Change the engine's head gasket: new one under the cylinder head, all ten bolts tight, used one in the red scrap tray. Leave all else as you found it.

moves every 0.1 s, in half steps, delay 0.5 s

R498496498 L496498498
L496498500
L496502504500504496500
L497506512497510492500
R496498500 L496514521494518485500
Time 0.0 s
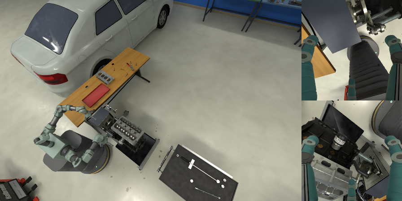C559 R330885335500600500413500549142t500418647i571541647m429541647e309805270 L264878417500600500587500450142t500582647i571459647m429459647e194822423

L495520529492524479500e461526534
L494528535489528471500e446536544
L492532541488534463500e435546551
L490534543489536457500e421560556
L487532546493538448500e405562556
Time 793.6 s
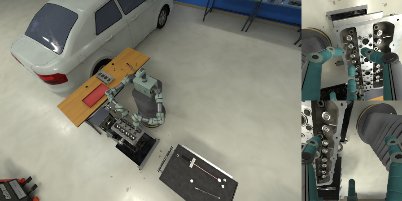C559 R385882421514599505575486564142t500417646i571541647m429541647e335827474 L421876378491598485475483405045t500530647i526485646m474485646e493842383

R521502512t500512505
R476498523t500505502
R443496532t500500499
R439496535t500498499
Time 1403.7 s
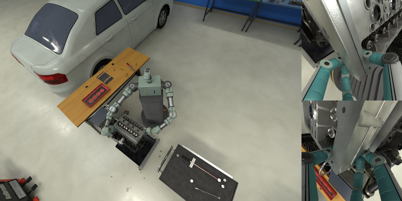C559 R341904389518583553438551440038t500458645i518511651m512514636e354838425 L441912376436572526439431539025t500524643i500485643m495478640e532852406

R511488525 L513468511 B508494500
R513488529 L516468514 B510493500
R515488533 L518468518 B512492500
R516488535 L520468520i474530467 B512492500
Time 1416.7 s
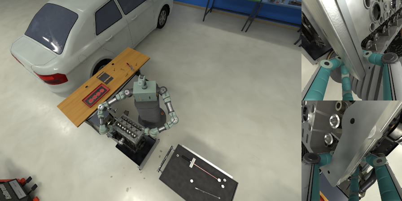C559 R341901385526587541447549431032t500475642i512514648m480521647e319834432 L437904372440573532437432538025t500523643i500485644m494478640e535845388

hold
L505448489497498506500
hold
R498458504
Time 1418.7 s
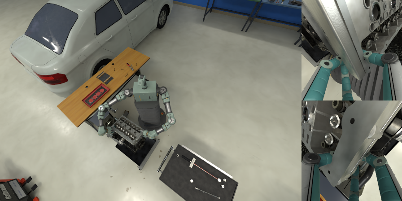C559 R337904382527587541446549432033t500475642i512514648m481522647e321836430 L433907368441574533438432539025t500523643i500485644m494478640e528847386

R498472500 L508462495
R498472500 L507464493
R498470502 L507462491
R498468502 L507460493
R498470502 L507460493
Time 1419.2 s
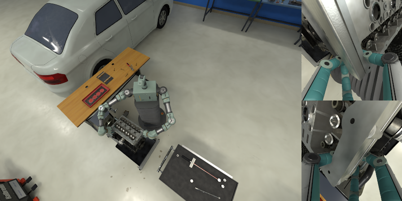C559 R337904382527587541446549432033t500475642i512514648m481522647e321836429 L433907368441574533438432539025t500523643i500485644m494478640e528847387

R498472502 L506460495497498506500
R498476504 L505462493
R498482504 L505466493
R498486504 L505470493
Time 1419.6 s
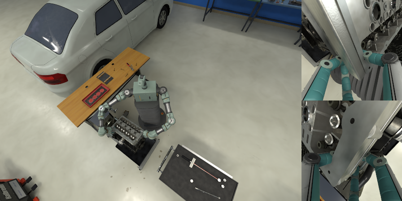C559 R337906382527587541446549432033t500475642i512514648m481522647e321837429 L433909367441573533437432539025t500523643i500485644m494478640e528848387

R498488504 L505472493
R499488506512498499500
hold
hold
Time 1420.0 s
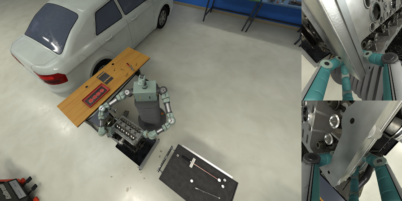C559 R337906381527587540446549432032t500475642i512514648m480521647e322837429 L433910367441573533438432539025t500523643i500485644m494478640e527849387

R499490506t500510496i477484484m520484488 L500494498t500480490i475525472m516523485
R499492506t500501500i500500501m501500500 L500496498t500497498i495512491m502513497
R499494506t500499500i501501500m499501500 L500498498t500518503i527495503m478499506
R499498506t500498500i502501500m498501500 L498498498t500524503i540486504m467491507
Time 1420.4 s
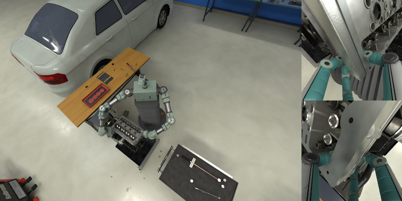C559 R337907381527588540446548431031t500474642i512512647m481520647e322838428 L433910367440573532438432539024t500524643i499486643m494479639e527849387

Rt500497499i503501499m497500499 Lt500524503i546482503m468489506
Rt500491501i510503499m491501499 Lt500519501i528490501m475491502
Rt500478503i527511498m482503499 Lt500506500i511498500m488501500
Rt500466503i537515497m478506500 Lt500498500m496504500
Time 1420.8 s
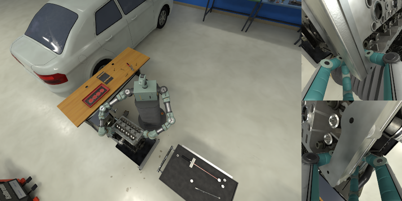C559 R337906381527587541446549432035t500472643i513514648m480522647e323838427 L433911367440573532438432539024t500527643i500488642m493480639e526850387

Rt500469502i532514499m476509500 Li498501500m501504500
Rt500480501i522511500m478509500
Rt500484500 Lt500498500
Rt500485498
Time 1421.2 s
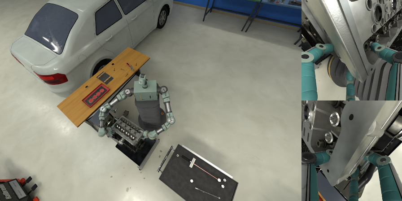C559 R336907382527585544446552434055t500460644i524518647m471523647e324838425 L432911367439572532439431539090t500554647i545474646m456471647e525851387

Rt500484497i501500500
Rt500482496
Rt500481495
Rt500480494 L505494506
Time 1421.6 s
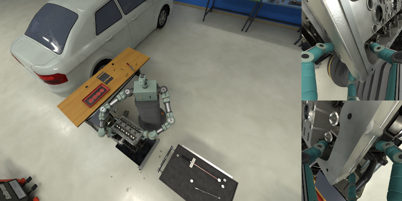C559 R336907381528585545446553434113t500437648i557533647m444533647e325838424 L432911366439572532439431539084t500550647i543475646m457475647e526851387

Rt500479494
Rt500483495
Rt500500501 L502494504
Rt500512503
Rt500515503
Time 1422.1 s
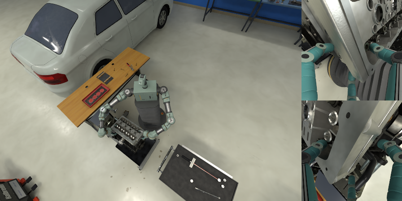C559 R336907381528585545446553434117t500434648i558533647m442534647e325838424 L433911366439572532439431539084t500550647i543475646m457475647e526851387

Rt500511502
R500490498t500509501 L506492499
R497482494t500509501 L516482496
R495472490496500502500t500508501 L525470491
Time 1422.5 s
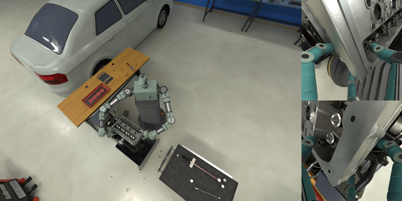C559 R336907382527585545446552434128t500419644i558533647m442534647e324838425 L433910367439572532439431539083t500549647i543475646m457475647e526851387

R495464486494500503500t500501500 L535460486
R492460485490500505500t500498500 L539454484
R490458485491500507500 L541450484
R493456495487494507500 L528452483494504497500
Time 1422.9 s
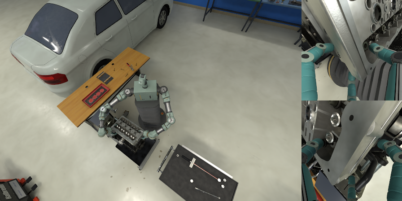C559 R336906382528585545447553434119t500431646i558533647m442534647e325838424 L433910367439572532439431539083t500549647i543475646m457475647e526851387

R497454512481484510500 L510454483485512490500
R501452528475474511500 L490454483476520484500
R502450538473468511500 L478454484472526481500
R502450540473468511500 L478454484470526479500
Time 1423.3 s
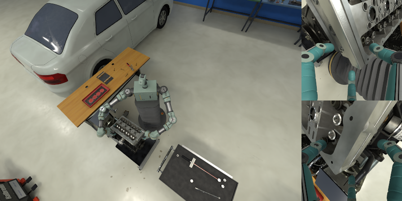C559 R334901379526587542446549432117t500434647i558533647m442534647e324836424 L439904364439572532439431539083t500549647i543475646m457475647e530847387

R502450540473468511500 L478458482468526479500
R504450538471468511500 L480458482468526479500
R504450540473468511500 L480458484468526481500
R504452540473468511500 L480456484470526479500
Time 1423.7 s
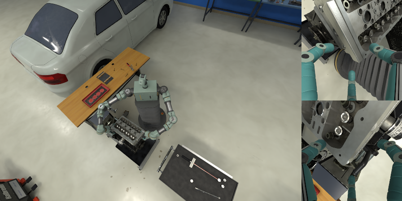C559 R333894380517593534450538422118t500433647i558533647m442534647e320832430 L440896360445578529438439549083t500549647i543475646m457475647e530840385

R502452540473468511500 L480456484470524481500
R502452540473468511500 L478456484470524479500
R502452538473468511500 L478458486468524481500
R502452538473468511500 L478458486468526479500
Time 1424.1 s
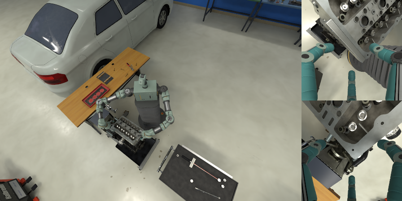C559 R333886386505598519465520408118t500433647i558533647m442534647e314827442 L436890357460589521441457569083t500549647i543475646m457475647e521829382

R502452538473468511500 L480458484468526479500
R502460534479450510500 L480458484470526479500
R502474522491418513500 L480458484470526481500
R503488510506386515500 L483466488472544483500
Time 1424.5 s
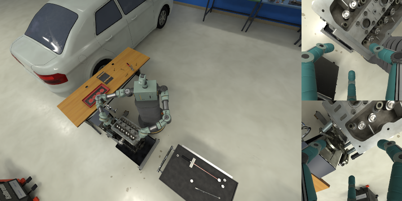C559 R333878392496600503483502402118t500433647i558533647m442534647e310823455 L433883353473596509449478583083t500549647i543475646m457475647e513820380

R502496502512370519500 L491478493476580482500
R502498500514364521500 L498492498482612482500
R502498500512364521500 L502496502484630482500
R504496502512364521500 L504498502486634481500
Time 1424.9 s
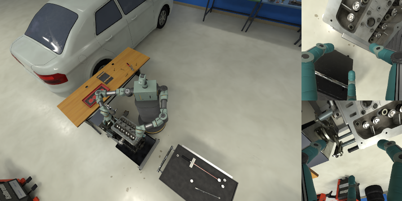C559 R333871398491599487508487401118t500433647i558533647m442534647e309818468 L429876350485599494462500592083t500549647i543475646m457475647e504812381

R502496504512364521500 L504496504486634481500
R502496504514364521500 L502498504486634479500
R500496504514366521500 L500498504486636479500
R514498523513384513500 L500498502486636479500
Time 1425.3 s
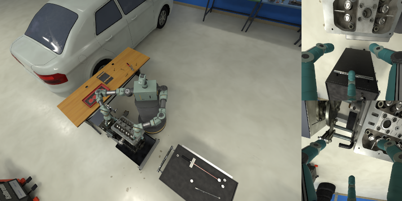C559 R332870398491598485575497434118t500433647i558533647m442534647e309817471 L427873348490599486510515598083t500549647i543475646m457475647e499810381

R534498559516420496500 L502498502486636481500
R554500595518452484500e499490552 L504496504486634481500
R564498614522470476500 L504496504486634481500
R567498618521474474500 L504496504486634479500
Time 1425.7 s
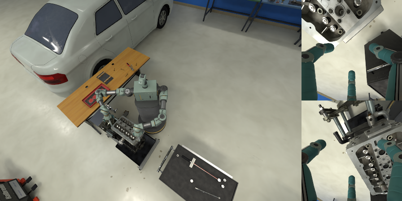C559 R333870398490598485599511509118t500433647i558533647m442534647e309817471 L428873348490598486579517559083t500549647i543475646m457475647e500816381

R566498616523476473500 L502498502486636479500
R554500595520482480500 L500498502486636479500
R534500557513488487500 L500498502486636481500e486538505
R514498523 L502498502486634481500
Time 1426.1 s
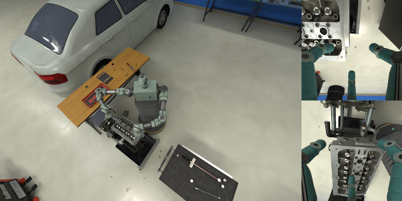C559 R338871408498600492584506555118t500433647i558533647m442534647e309816475 L427873348490598486598508482083t500549647i543475646m457475647e500822381

L502498502486634481500
L502498502488610483500
L502498504491568489500
L502496504496528496500
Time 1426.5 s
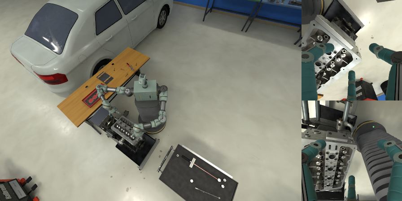C559 R350871428513599505574487565118t500433647i558533647m442534647e310813488 L427873348490599486545492411083t500549647i543475646m457475647e498828381

L502496504
hold
hold
hold
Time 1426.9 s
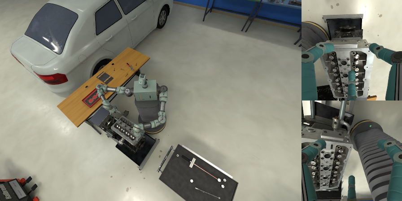C559 R350871428514599506574485566118t500433647i558533647m442534647e310812488 L427873348490599486483485403083t500549647i543475646m457475647e497832382

L502498502
R500500502 L502498500
hold
L502498502
hold
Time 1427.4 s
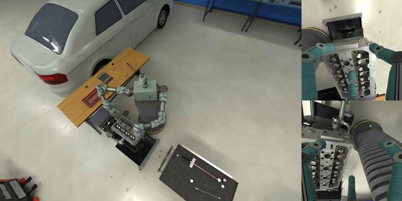C559 R350871428514599506574485566118t500433647i558533647m442534647e310812488 L427873348490598486476484404083t500549647i543475646m457475647e497833382

hold
R504496500
R504496498 L506498501 B500500499
R505498493 L508498499500498500500 B499499497
R507498491500498500500 L514498497 B499499495
R509498487 L516496496500496500500 B498499493
R510496485500496500500 L521496494 B497500492
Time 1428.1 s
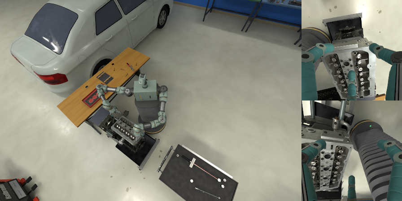C559 R350871428514599506574485566118t500433647i558533647m442534647e310812488 L427873348490598486476484404083t500549647i543475646m457475647e497833382

R514496480500496502500 L525496491500496500500 B496499490
R516496478500494502500 L529496491500496500500 B496499489
R517498472500494500500 L531496489500494500500 B496499487
R517498468500494500500 L535496486500492500500 B496499486
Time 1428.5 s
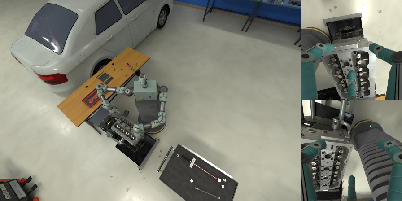C559 R350871428514599506574485565118t500433647i558533647m442534647e310813488 L427873347490598486476484404083t500549647i543475646m457475647e496833382

R520498464498494500500 L539496484500492500500 B495498485
R522496461498492500500 L543496483500492500500 B494498483
R522496460498492500500 L545498483498492500500 B494498482
R524496459500490500500 L548496483498492500500e530510499 B494498480
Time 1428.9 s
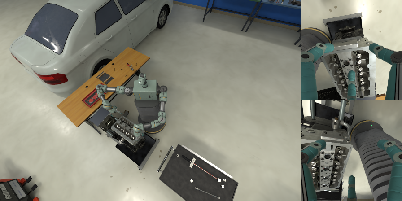C559 R350871429514599506574486565118t500433647i558533647m442534647e309814487 L427873348490598486476484404083t500549647i543475646m457475647e496833382

R525498455500490500500 L552498480500490500500 B493498480
R527498449500490500500 L554498478500490500500 B493498478
R529496447500490500500 L556498478500490500500 B493498478
R531496447500490500500 L558496476500490500500 B493497476
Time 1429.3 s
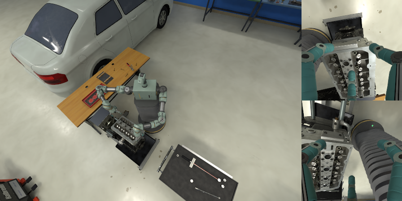C559 R350871428514599506574486565118t500433647i558533647m442534647e307817486 L427873347490599486476484404083t500549647i543475646m457475647e496833381

R530498445500490500500 L560498474500490500500 B492497476
R530498445498490500500 L562496475500488500500 B491497475
R530496443498488500500 L562496475500488500500 B491498475
R534496442498488500500 L566496475500488500500 B491498474
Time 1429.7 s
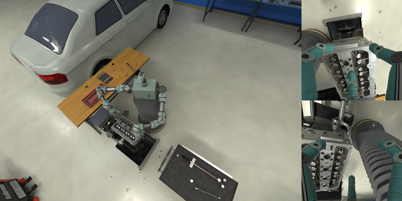C559 R349871429514599506574485565118t500433647i558533647m442534647e306821485 L427873348490598485476483404083t500549647i543475646m457475647e496834381

R534496440500488500500 L566496473500488500500 B492498473
R534498436500488500500 L567498471500488500500 B491497473
R534498436500488500500 L565498471500488500500 B491497473
R534498436500488500500 L565498471500488500500 B491497473
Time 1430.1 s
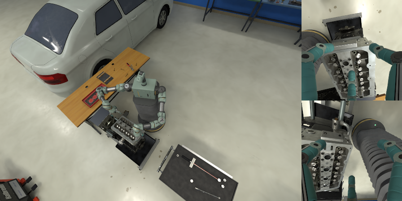C559 R349872429514599506575485565118t500433647i558533647m442534647e306825485 L426873348490598486476484404083t500549647i543475646m457475647e496833381

R534496440498488502500 L566496475500488500500 B491497473
R534496438498488502500 L568498473500488500500 B491497473
R534496438498488502500 L568498473500488500500e540506500 B491498473
R534496438500488500500 L566498473500488500500e540510502 B492498474
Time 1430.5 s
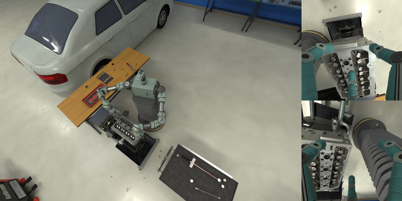C559 R349871429514599506575485565118t500433647i558533647m442534647e307826486 L426873348490598486476484404083t500549647i543475646m457475647e496833380

R534496438500488500500 L565498471500488500500 B492498474
R532498440500488500500 L563496471500488500500 B492497475
R528498445498488500500 L562496473500488500500 B491497475
R529498447498490500500 L560496476500490500500 B492497476
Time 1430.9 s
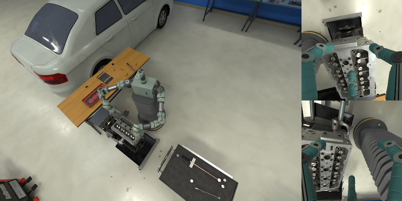C559 R349871429514599506575486565118t500433647i558533647m442534647e309828486 L426873348490598486476484404083t500549647i543475646m457475647e496833380

R529496449498490500500 L556496478500490500500 B492498477
R529496449500490500500 L554498478500490500500 B493498478
R527498449500490500500 L554500476500490500500 B493498479
R525496451500492500500 L552498478500490500500 B493498479
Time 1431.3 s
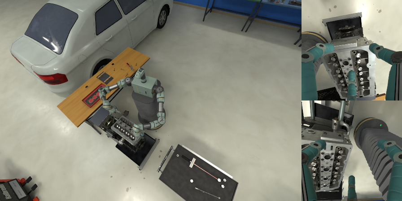C559 R349871429514599506575485565118t500433647i558533647m442534647e312828487 L426873348490598486476484404083t500549647i543475646m457475647e496834380

R523498455498492500500 L548496479500492500500 B493498481
R522496460498492500500 L545496483500492500500 B494498482
R520498464498492500500 L541496484498492500500 B495498484
R519498466500492500500 L537498484500492500500 B495499484
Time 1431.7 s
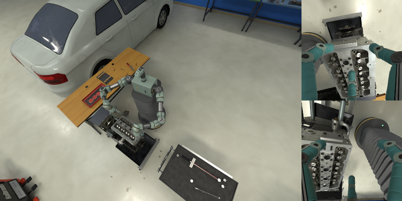C559 R349871429514599506575485565118t500433647i558533647m442534647e316829489 L426873348490598486476484404083t500549647i543475646m457475647e496834381

R517498468 L533498485500494500500 B496499486
R515498472500494502500 L531498489500494500500 B496499488
R514496476 L529498489 B497499490
R512498481500496500500 L523496492500496500500 B497499491
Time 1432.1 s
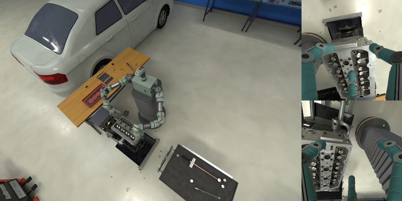C559 R349871429514599506575485565118t500433647i558533647m442534647e318829491 L426873348490598486475484404083t500549647i543475646m457475647e496833381

R510496485498496500500 L519494494 B497499492
R507498487 L516496496500496500500 B498499494
R505496491 L512496499 B499499496
B499500497
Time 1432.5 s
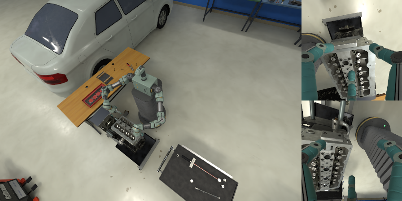C559 R349871429514599506575485565118t500433647i558533647m442534647e321829491 L426873348490598486476484404083t500549647i543475646m457475647e496833381

hold
R502498502500500500500
L502496502
hold
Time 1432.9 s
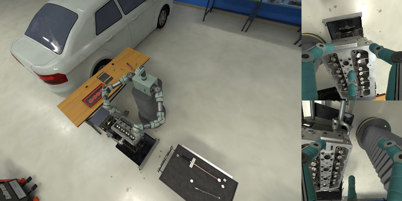C559 R349871429514599506574486565118t500433647i558533647m442534647e323829492 L426873348490598486475484404083t500549647i543475646m457475647e496833382

hold
hold
hold
R532500481t500494500i505503500m495503500 L501496506t500494500i495503500m505503500
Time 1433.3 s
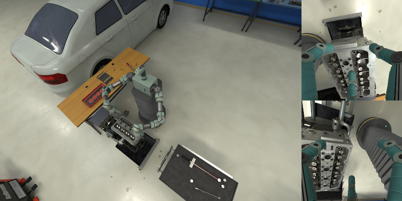C559 R350871429514599506575486565118t500433647i558533647m442534647e323829492 L426873348490598486476484404083t500549647i543475646m457475647e496833382

R564504457t500486500i512507500m488507500 L501494510500502500500t500488500i490506500m510506500
R590508438i512507500m488507500 Lt500488500i490506500m510506500
R596508436t500492500 Lt500488500i490506500m510506500
R596508436 Lt500495500i491506500m509505500
R594508436 Lt500495500i496503500m505503500
